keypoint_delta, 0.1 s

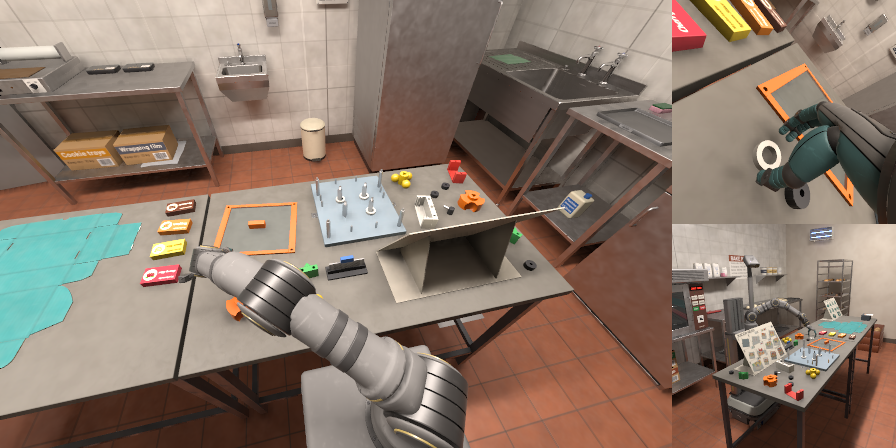R -329 681 446, 0 100 0, -21 0 98, 52, tips 13 7 104, 18 72 105, 3 71 105. Base. Head -12 47. Camera 713, 0 73 68, 100 0 0

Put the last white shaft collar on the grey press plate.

R500505501499499506502499493t500506500i500495500m500495500 B500500500
